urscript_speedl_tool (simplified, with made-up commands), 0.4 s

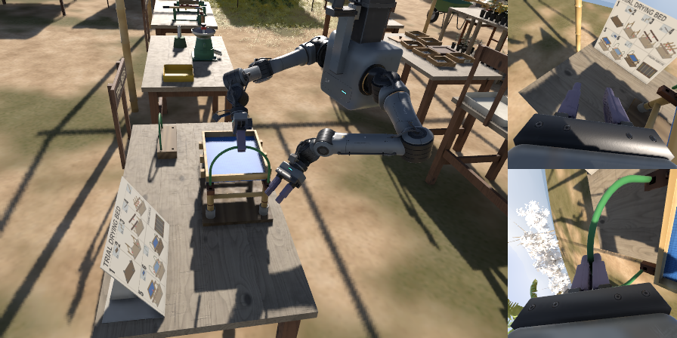R -1 701 1122, 12 60 -79, -9 80 60, 9. L 121 808 985, -59 59 -55, -68 0 73, 42. Base. Camera 1079, 4 58 82, 100 -6 0

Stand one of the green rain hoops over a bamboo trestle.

right: speedl(in_tool([-0.001, 0.009, 0.006, 0.00, 0.00, 0.00]), a=5)
right: rq_move(254)
left: speedl(in_tool([0.000, 0.000, 0.000, 0.00, 0.00, 0.00]), a=5)
left: rq_move(140)
set_base([0.000, 0.000, 0.000])
